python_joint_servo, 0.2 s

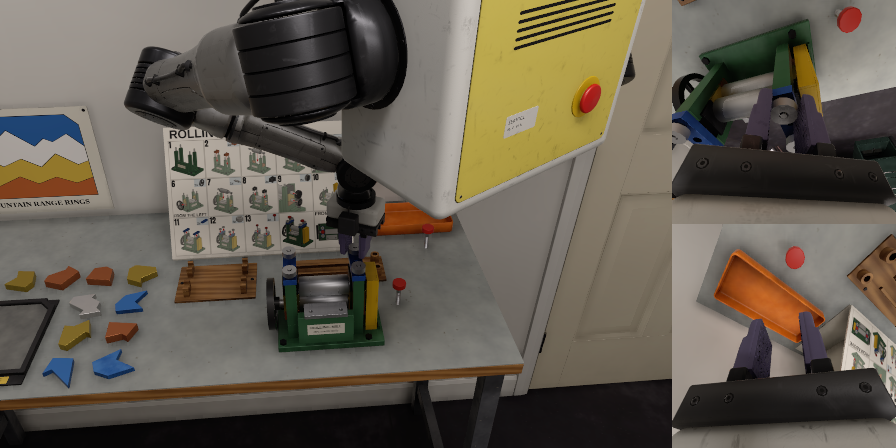R joints 27 57 -61 114 51 -78 36, 369 -300 189, 0 0 -100, -29 96 0, 31. L joints 71 6 -127 114 54 -65 -115, 255 -11 178, 0 0 -100, -85 -53 0, 25. Torso joints 703. Base. Camera -422 521 830, 66 -48 -57, -59 -81 -1
right.servo_j([0.479, 0.997, -1.072, 1.986, 0.896, -1.369, 0.620])
right.gripper.move(0.031)
left.servo_j([1.248, 0.097, -2.220, 1.992, 0.941, -1.139, -2.001])
left.gripper.move(0.025)
torso.move(0.703)
base.move(0.000, 0.000, 0.000)

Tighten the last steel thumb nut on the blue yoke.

left.servo_j([1.249, 0.095, -2.222, 1.993, 0.944, -1.140, -2.004])
left.gripper.move(0.000)
